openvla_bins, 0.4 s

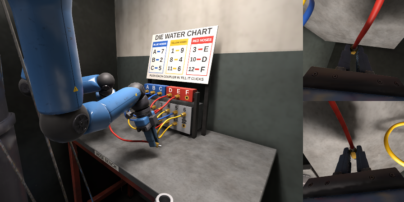R 10 172 686, 32 93 17, 43 -31 85, 18. L -247 31 904, -21 53 82, -91 19 -36, 18. Base. Camera 384, 1 -97 -22

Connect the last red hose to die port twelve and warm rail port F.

160 127 135 154 84 121 0 188 90 99 137 182 135 0 128 128 128
